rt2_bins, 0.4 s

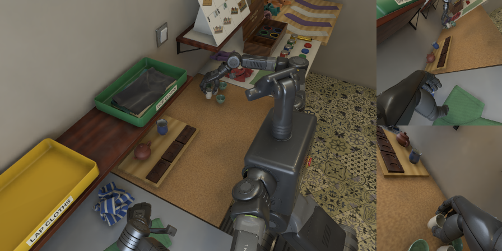R 506 -407 77, 6 4 -100, 85 53 7, 28, tips 15 27 124, 21 69 125, 4 71 125, -13 65 121, -28 67 109. L 348 392 125, 6 -8 -99, -56 82 -10, 46, tips 15 -16 124, 21 -77 125, 4 -78 125, -13 -78 122, -28 -80 109. Base. Camera 13 690 1047, 35 -60 -72, -87 -49 0

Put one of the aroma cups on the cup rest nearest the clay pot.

0 123 184 133 127 128 115 221 128 131 127 127 126 127 128 128 128 128 128 128 128 128 128 128 128 128 128 128 128 132 128 128 128 128 128 128 128 128 128 128 128 128 128 128 128 128 128 128
